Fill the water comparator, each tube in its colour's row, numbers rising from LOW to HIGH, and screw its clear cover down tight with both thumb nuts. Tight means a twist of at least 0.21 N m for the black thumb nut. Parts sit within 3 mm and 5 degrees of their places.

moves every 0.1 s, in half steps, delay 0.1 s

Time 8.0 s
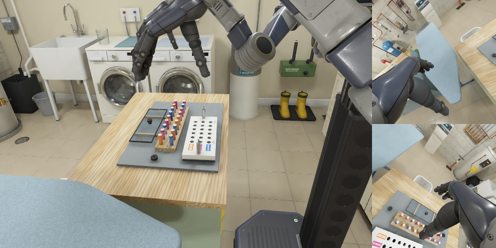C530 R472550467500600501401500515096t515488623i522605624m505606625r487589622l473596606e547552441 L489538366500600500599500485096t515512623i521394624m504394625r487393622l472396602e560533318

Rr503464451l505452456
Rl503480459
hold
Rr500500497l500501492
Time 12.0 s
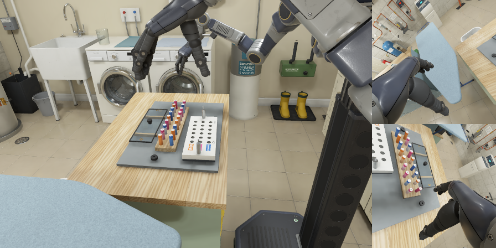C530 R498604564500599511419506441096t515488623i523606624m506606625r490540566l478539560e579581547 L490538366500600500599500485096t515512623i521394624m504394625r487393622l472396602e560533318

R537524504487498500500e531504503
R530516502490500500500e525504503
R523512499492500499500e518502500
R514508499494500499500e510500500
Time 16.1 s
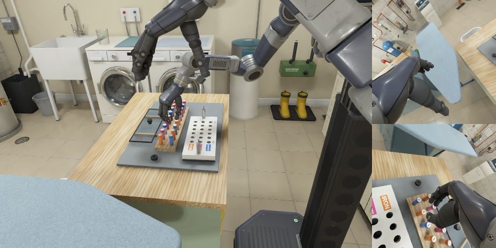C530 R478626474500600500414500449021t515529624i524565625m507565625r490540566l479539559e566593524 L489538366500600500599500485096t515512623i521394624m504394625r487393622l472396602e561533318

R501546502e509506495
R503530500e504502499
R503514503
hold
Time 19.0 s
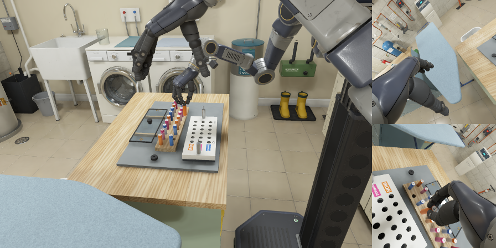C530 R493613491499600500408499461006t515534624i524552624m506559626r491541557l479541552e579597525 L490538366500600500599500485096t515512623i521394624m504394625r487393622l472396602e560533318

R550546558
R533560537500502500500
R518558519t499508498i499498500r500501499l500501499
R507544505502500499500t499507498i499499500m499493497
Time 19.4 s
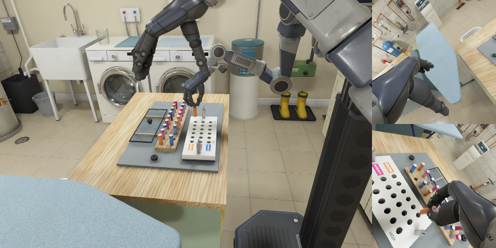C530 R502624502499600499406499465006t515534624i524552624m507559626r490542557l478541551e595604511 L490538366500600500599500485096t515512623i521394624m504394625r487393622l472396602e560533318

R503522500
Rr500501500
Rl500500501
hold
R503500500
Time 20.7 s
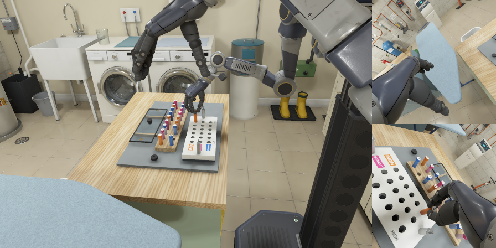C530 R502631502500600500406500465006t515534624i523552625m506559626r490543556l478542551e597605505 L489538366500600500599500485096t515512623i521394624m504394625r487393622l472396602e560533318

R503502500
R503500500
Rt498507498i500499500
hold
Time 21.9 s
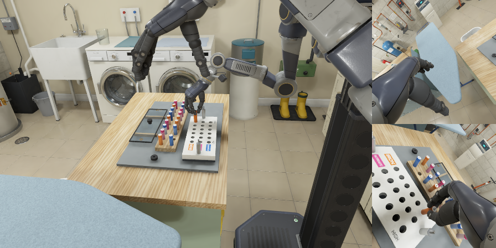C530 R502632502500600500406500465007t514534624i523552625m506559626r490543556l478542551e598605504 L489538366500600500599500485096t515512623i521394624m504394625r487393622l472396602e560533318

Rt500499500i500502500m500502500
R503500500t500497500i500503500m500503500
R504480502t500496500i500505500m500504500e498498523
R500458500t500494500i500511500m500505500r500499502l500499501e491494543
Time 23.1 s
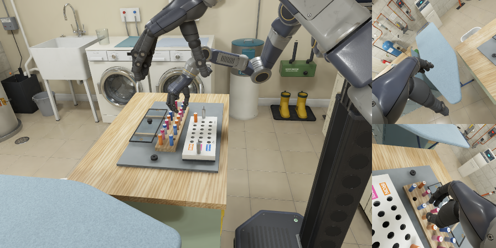C530 R484619484501600500410501456021t515529624i523564625m506565625r490541563l479539559e575596526 L489539366500600500599500485096t515512623i521394624m504394625r487393622l472396602e560533318

R434502432500494503500
R435508437498492501500r500499501e422462486
R448532449498492501500r500499501
R462558464500492503500
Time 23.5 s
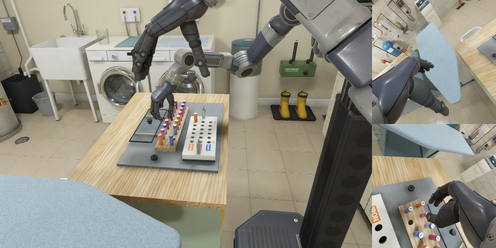C530 R469620470501600500413501451021t515529624i523564625m506565625r490541565l479539559e557588524 L489538366500600500599500485096t515512623i521394624m504394625r487393622l472396602e560533318

R482570484
R497568500r500500501
R504554505
R505536503
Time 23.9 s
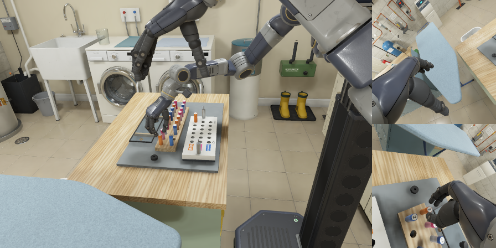C530 R465634466500600500414500449021t515529624i523564625m506565625r490540566l479539559e554588520 L489539366500600500599500485096t515512623i521394624m504394625r487393622l472396602e561533318

R504518502
hold
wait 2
Rt500505500i500496500m500495500
hold
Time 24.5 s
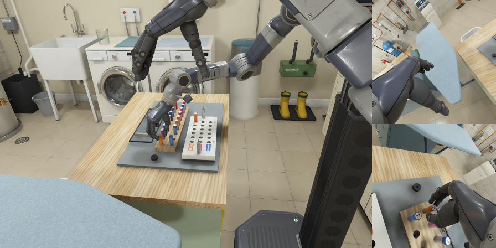C530 R465638466500600500414500449021t515529624i523564625m506565625r490540566l479539559e555589519 L489539366500600500599500485096t515512623i521394624m504394625r487393622l472396602e561533318

Rt500505500i500496500m500495500
Rt500505500i500496500m500495500
Rt500505500i500496500m500495500
Rt500500499i500495500m501500500
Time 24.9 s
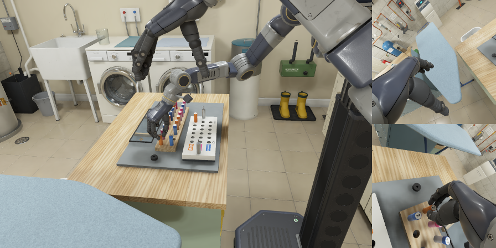C530 R465638466500600500414500449011t515534625i524559625m506560626r490540566l479539559e555589519 L489538366500600500599500485096t515512623i521394624m504394625r487393622l472396602e561533318

Rt500504499i500499500m500498499
Rt500509497i499499499m500496498r500500498l500500499
Rt501513496i499498498m500494497r500500497l501500497
Rt501510497m500495498
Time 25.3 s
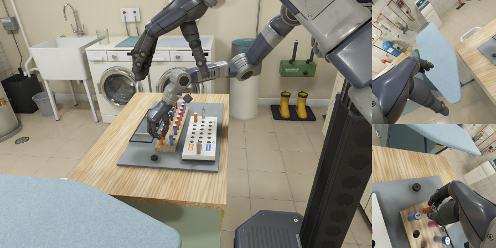C530 R465638466500600500414500449009t515534625i524558626m506559626r490540566l478539559e555589519 L489539366500600500599500485096t515512623i521394624m504394625r487393622l472396602e561533318

R501488502r500500497l501501497
R501468502t500508498r500500497
R508444506500498500500r500500497l500500498
R520424515500490500500r500500497l500500498e496484527
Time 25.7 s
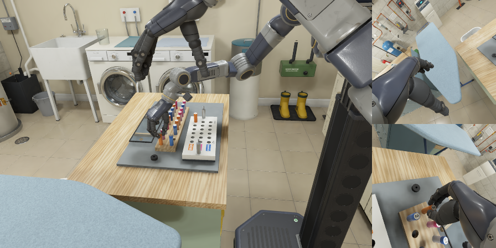C530 R465635466499600500414500449009t516535624i523558625m507559626r490540562l479540555e555589519 L489539366500600500599500485096t515512623i521394624m504394625r487393622l472396602e561533318

R540428530499486498500t500509497i499496499l500500498
R562448550499486498500t500511497m499494497r500501497l500501498
R578472560500486500500t501512496i499495499m499493497l500501498
R584488565502484499500
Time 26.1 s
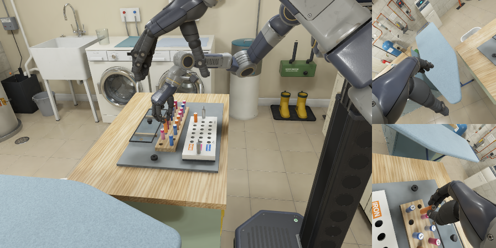C530 R473621472500600500418499442008t515535624i523559625m506559626r490541559l479540553e560588526 L489539366500600500599500485096t515512623i521394624m504394625r487393622l472396602e561533318

R586498567500484497500r499501499l500501499
R586504567499484498500r499501499e583526507
R579514562499488498500
R569528552
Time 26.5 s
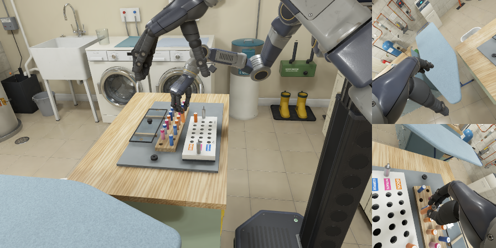C530 R491620487499600500425499433008t516536624i523559625m506559625r490542557l478541551e578595529 L490538366500600500599500485096t515512623i521394624m504394625r487393622l472396602e561533318

R549536535502498499500t500511497i499494498r500501499
R524538517
R507530505
Rt500508498i500497499m500495498
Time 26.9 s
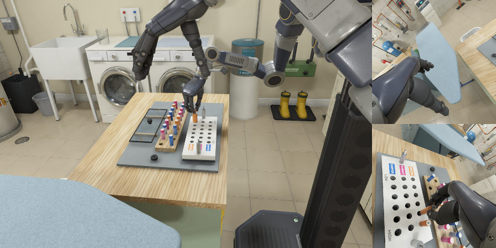C530 R501626495499600500427499431008t516536625i523558625m506559625r490542556l478541551e591600522 L490538366500600500599500485096t515512623i521394624m504394625r487393622l472396602e560533318

hold
hold
hold
R504504502
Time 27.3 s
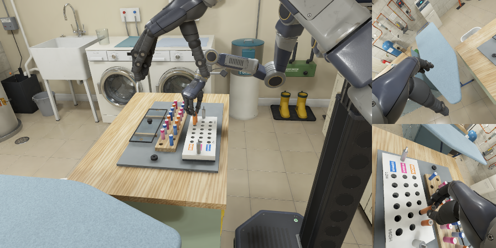C530 R501628495500600500427500431008t515535625i524558625m506559625r490543556l478541551e591600522 L489538366500600500599500485096t515512623i521394624m504394625r487393622l472396602e560533318

R504508502
R503510500
R503510500
R503510500
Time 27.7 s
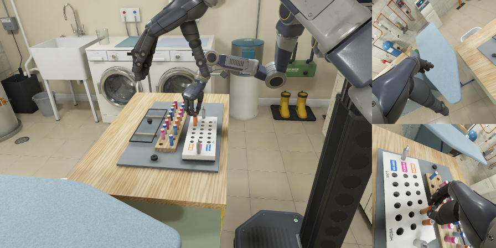C530 R501630495500600500427500431008t515535625i524558625m506559625r490543556l478541551e592601521 L489538366500600500599500485096t515512623i521394624m504394625r487393622l472396602e560533318

R503510500
hold
hold
hold
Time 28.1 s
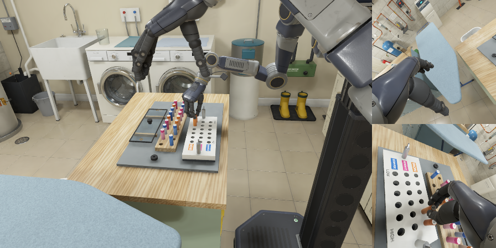C530 R501632495500600500427500431008t515535625i524558625m506559625r490543556l478541551e592601520 L489538366500600500599500485096t515512623i521394624m504394625r487393622l472396602e560533318

R503512503t500504499i500498499m500498499
R503522503t499500500i500499500m500499500
R501516502t500499500i500502500m500501500
R502500499t500497500i500503500m500503500
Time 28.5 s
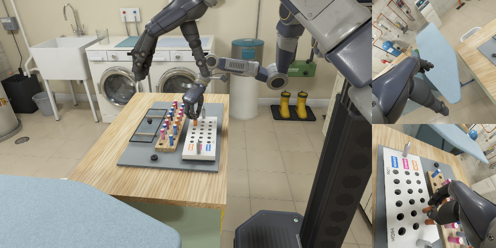C530 R501634495500600500427500431009t515534625i524558625m506559626r490543556l478541551e593601518 L489538366500600500599500485096t515512623i521394624m504394625r487393622l472396602e560533318

R503476500t500496500i500505500m500504500
R500452500t500495500i500505500m500505500r500499502l500499502e486488530
R488426502500508500500r500497503l501497503
R473412502500516500500t500498499r500498506l501498505
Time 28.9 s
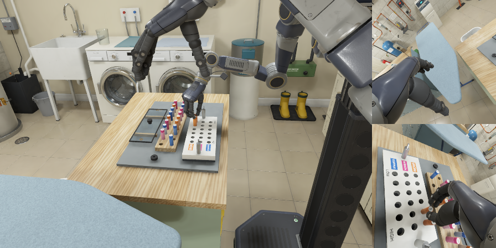C530 R501630495500600500427500431018t515530625i524563625m506564626r490542556l478541551e592600521 L489538366500600500599500485096t515512623i521394624m504394625r487393622l472396602e560533318

R445434499500520500500m500500499r500499504l500499503
R419474496499520498500l500500502
R424528495498520501500r500500502l500500502
R445570499500518503500r500500502
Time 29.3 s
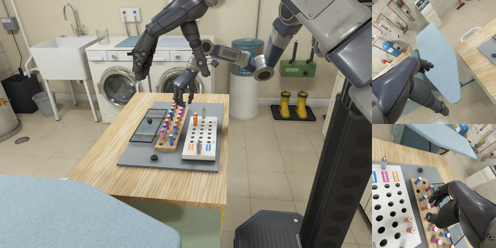C530 R490617494501600500419501442022t515528624i524565625m506565625r490540562l478539556e578594530 L490538366500600500599500485096t515512623i521394624m504394625r487393622l472396602e560533318

R474584500t500501500r500500502l501500502e503510482
R493578501500504500500r500500502l501500502e511510486
R503560503r500500502e513510487
R504540502
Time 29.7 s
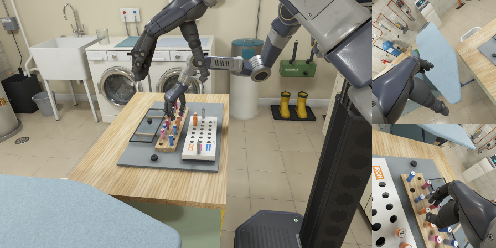C530 R481632494501600500414500449021t515529624i524565625m506565625r490540564l479539558e576595527 L489538366500600500599500485096t515512623i521394624m504394625r487393622l472396602e561533318

R501520502r500500501
hold
hold
hold
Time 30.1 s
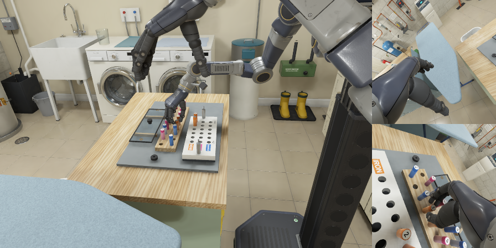C530 R481638494501600500414500449021t515529624i524565625m506565625r490540566l479539559e577596526 L489539366500600500599500485096t515512623i521394624m504394625r487393622l472396602e560533318

Rt500503500i500496500m500497500
Rt500504500i500495500m500496500
Rt500504500i500495500
Rt500504500i500495500m500496500
Rt500503500i500495500m500496500
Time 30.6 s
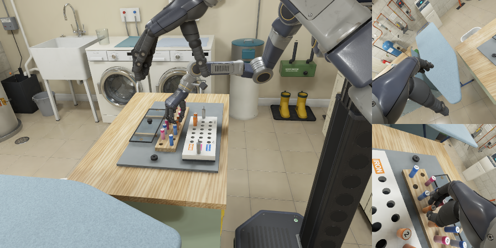C530 R481638494500600500414500449013t515533624i524560625m506561625r490540566l479539559e577596526 L489538366500600500599500485096t515512623i521394624m504394625r487393622l472396602e560533318

Rt500501500i499495500m500496500
Rt500502499i499499499m501500500
Rt500507498i499498499m500499499r500500499l500500499
Rt501512496i499497498m500498498r500500497l500500497
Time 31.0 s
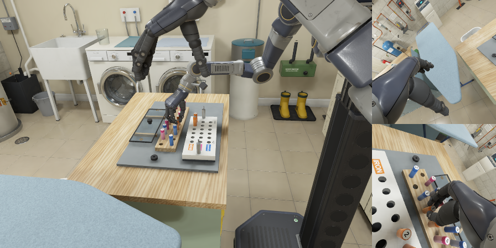C530 R481638494500600500414500449010t515533625i524557626m506559625r490540566l479539559e577596526 L489538366500600500599500485096t515512623i521394624m504394625r487393622l472396602e560533318

Ri499495498m500496498l501500497
R504496502t501510497i499494498m500495498r500500497
R504480502r500500497l501501497
R503462500498498501500
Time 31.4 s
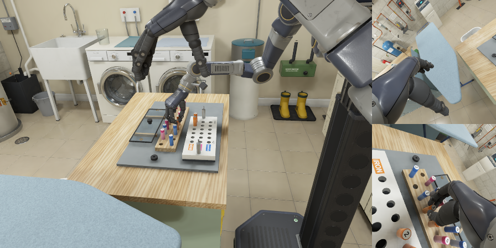C530 R481638494500600500414500449008t515535624i524557625m507560625r490540563l479539556e577596526 L489538366500600500599500485096t515512623i521394624m504394625r487393622l472396602e560533318

R510440497500488503500r500500497l500500498
R525430493500476500500r500501497l500500498
R550446482500472500500
R572472475500472500500e533510499
